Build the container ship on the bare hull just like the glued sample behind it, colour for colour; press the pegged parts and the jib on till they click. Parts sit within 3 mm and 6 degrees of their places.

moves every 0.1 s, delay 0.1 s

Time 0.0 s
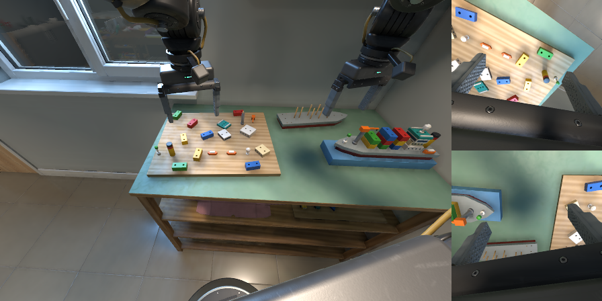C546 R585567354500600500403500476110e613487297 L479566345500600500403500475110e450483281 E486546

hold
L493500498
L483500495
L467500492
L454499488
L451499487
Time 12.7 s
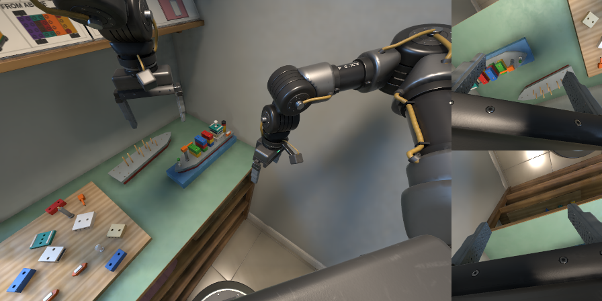C546 R534617339500600500430500429110e592529338 L458566340500600500403500475110e435477277 E486546

B500500541
L499499498 B500500548
B500500553
L499499498 B500500559
R499500500 B500500564
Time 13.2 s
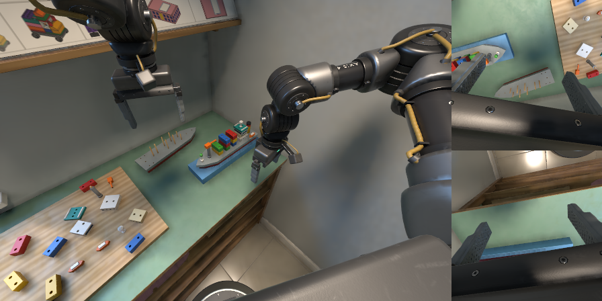C546 R534617339500600500430500429110e594529336 L457566340500600500403500475110e436477277 E486546

B500500569
B500500573
B500500578
L499499498 B500500582
R499499499 B500500584
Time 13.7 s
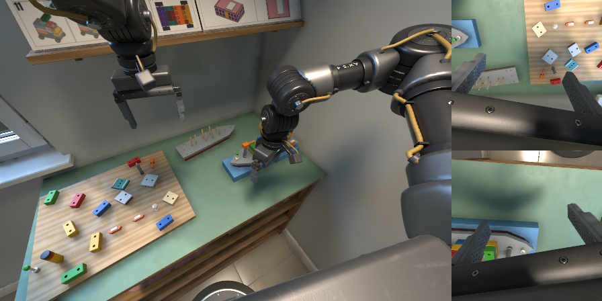C546 R534617339500600500430500429110e595529335 L457567339500600500403500475110e436477278 E486546

B500500586
B500500587
B500500590
B500500591
B500500590
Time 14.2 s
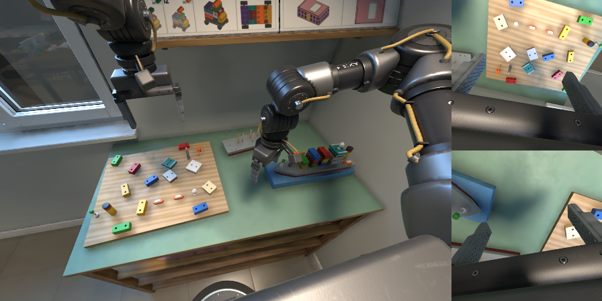C546 R534617339500600500430500429110e595529335 L457567339500600500403500475110e436476278 E486546

B500500590
B500500590
B500500588
B500500586
B500500583
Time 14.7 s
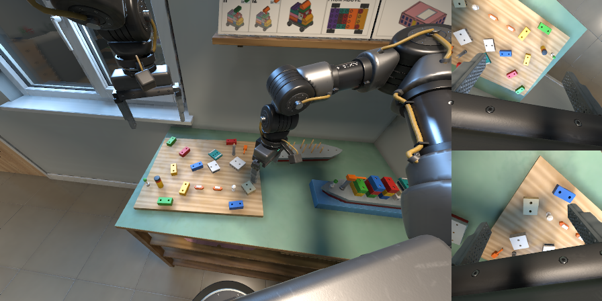C546 R534617339500600500430500429110e595529335 L457567339500600500403500475110e436476277 E486546

B500500580
B500500575
B500500571
B500500567
B500500561
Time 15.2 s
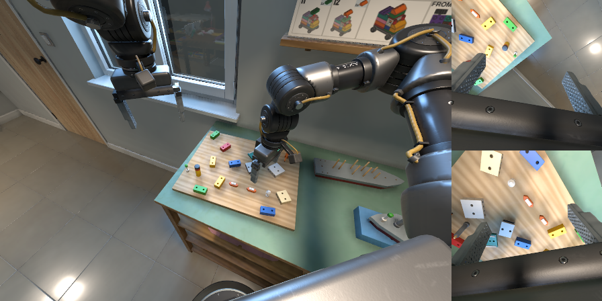C546 R534617339500600500430500429110e594529336 L457567339500600500403500475110e436477277 E486546

B500500556
B500500550
R501500499 L501500500 B500500544
B500500537
B500500530
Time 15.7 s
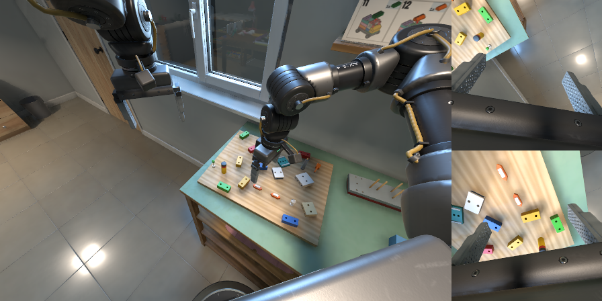C546 R534617339500600500430500429110e593529337 L457567339500600500403500475110e435477276 E486546

R501500500 L502499500 B500500524
R501500500 B500500517
R502500500 L502500500 B500500509
L501500500
hold
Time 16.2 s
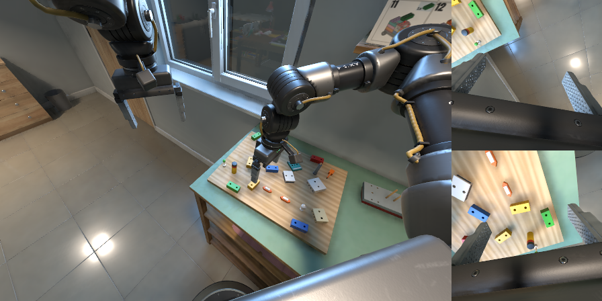C546 R535617339500600500430500429110e592529338 L458567340500600500403500475110e435477276 E486546

hold
hold
hold
E499500
E484502
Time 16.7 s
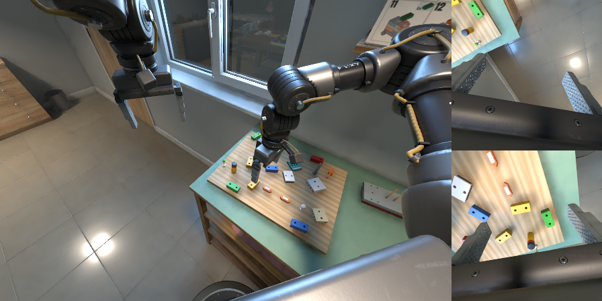C546 R535617339500600500430500429110e592529338 L458566340500600500403500475110e435477276 E486546

E455505
E421509
E393512
E382514
E392513
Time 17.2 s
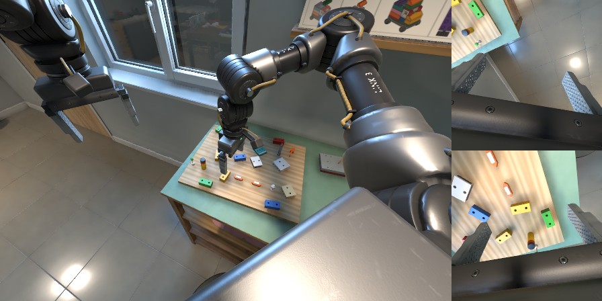C548 R499616345500600500455500411110e554528361 L426566322500600500415500447110e424476254 E468548

E420509
hold
hold
hold
hold
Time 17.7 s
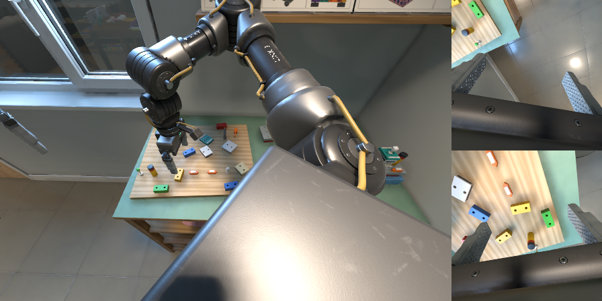C550 R461616338500600500487500401110e507528372 L400565292500600500438500422110e420475228 E448550

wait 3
R497510503500500500466e496502499
R493521506e492504498
R487538511e486517499
R483550515e482530499
R481558517e483542501
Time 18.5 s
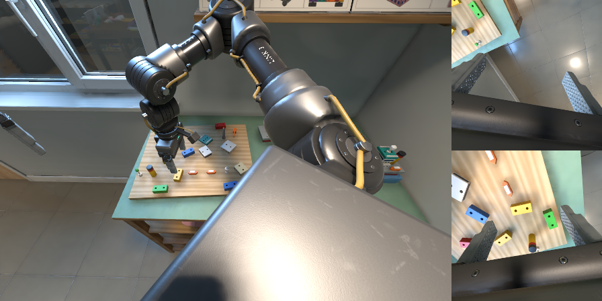C550 R458623340500600500488500401084e504530372 L400565292500600500438500421110e420475227 E448550

R481558517e485546500
R484548514500501501500
R488535510
R493518505
hold
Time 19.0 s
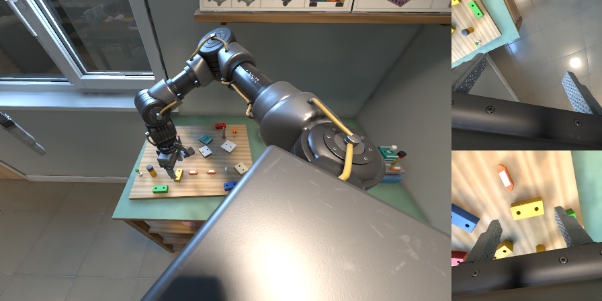C551 R451646347500600500487500401076e498547371 L400565292500600500438500421110e421475227 E448550

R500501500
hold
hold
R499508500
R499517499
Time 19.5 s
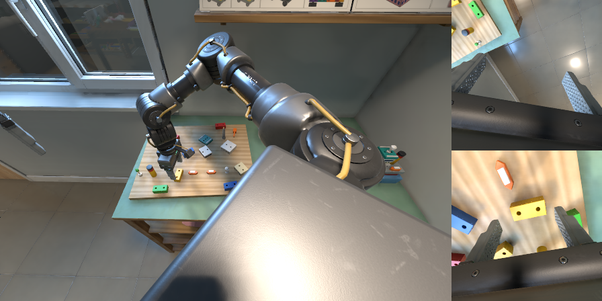C551 R450648347500600500487500401076e497549371 L400565292500600500438500421110e420475227 E448550

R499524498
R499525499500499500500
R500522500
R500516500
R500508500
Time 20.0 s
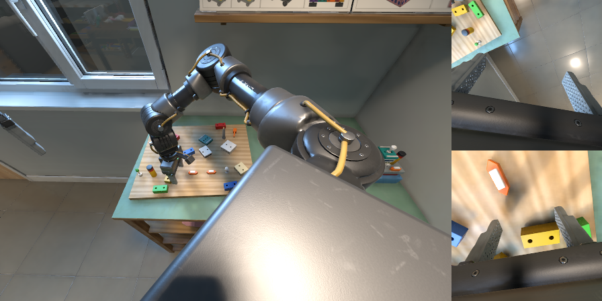C551 R450658347500600500488500401076e496556370 L400565292500600500438500421110e420475227 E448550

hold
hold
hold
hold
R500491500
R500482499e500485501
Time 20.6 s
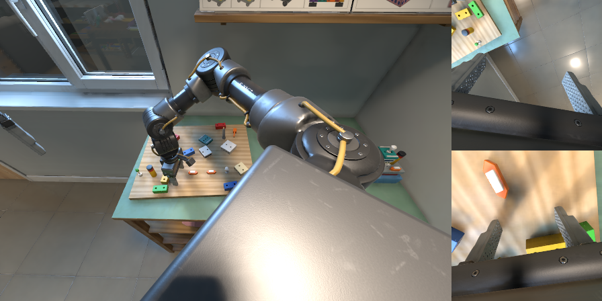C551 R450660347500600500488500401076e495558370 L400565292500600500438500421110e420475227 E448550

R500475499
R501477499
R500485500
R500493500
hold
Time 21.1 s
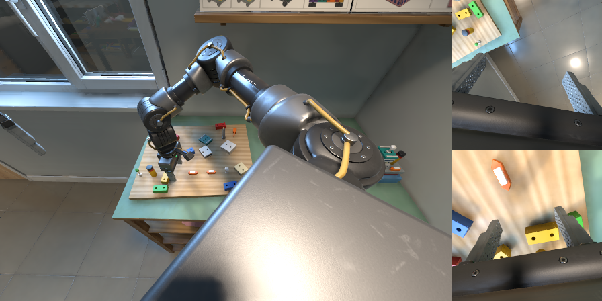C550 R449651347500600500487500401076e496551371 L400565292500600500438500421110e420475227 E448550

hold
hold
R495500499500486500470
R490500498500472500500
R486500497500461500500
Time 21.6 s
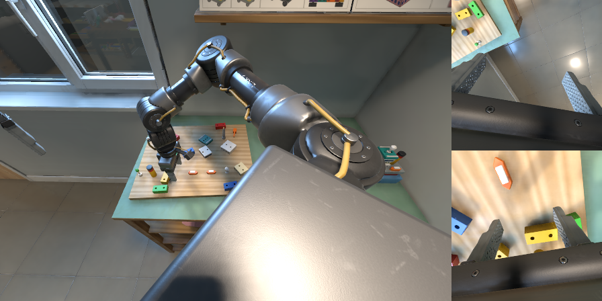C551 R449651347500600500497500400065e496551371 L400565292500600500438500421110e420475227 E448550

R487501497500459500500e484492491
R488501497500458500500
R490500498501458500500
R491500498500458500500
R491500498500458500500
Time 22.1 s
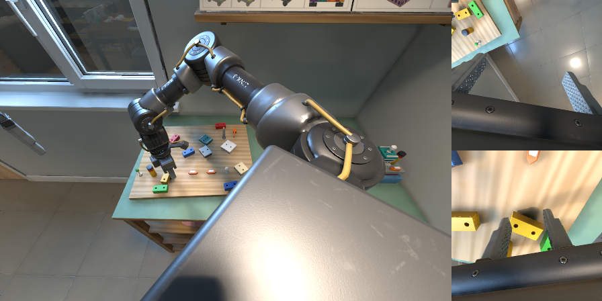C551 R443651346500600500559500420046e489548367 L400565292500600500438500421110e421475227 E448550

R490501498500459500500
R489501498500459500500e488492492
R488501497500461500500
R488502497500464500500e490500494
R491509498500476500500e494510498
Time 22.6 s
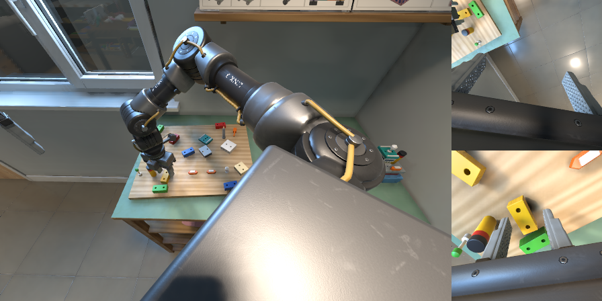C551 R438651345500600500596500472046e484544364 L400564292500600500438500421110e421475227 E448550

R497518499
R500523500
R500518501500500501500
R500511500
hold
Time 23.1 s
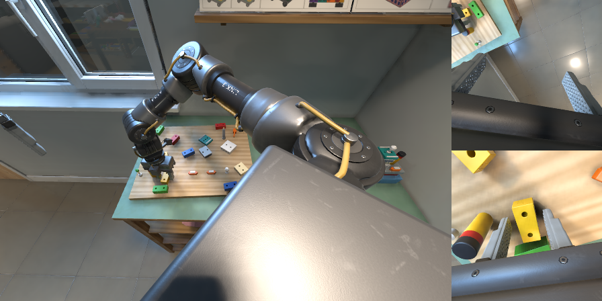C551 R437660344500600500599500488046e482552362 L400565292500600500438500421110e420475227 E448550

hold
hold
hold
R500500500500500500473
hold
hold
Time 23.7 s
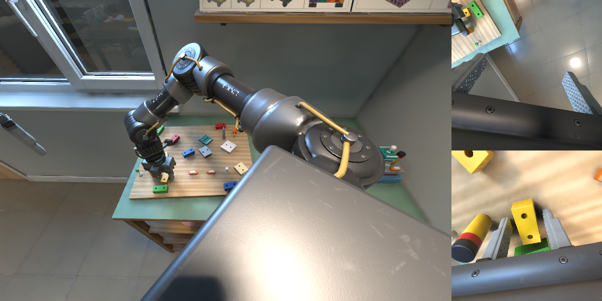C551 R437660344500600500599500488045e482553362 L400565292500600500438500421110e420475227 E448550

hold
hold
hold
R500493500
R500483500
R500467500
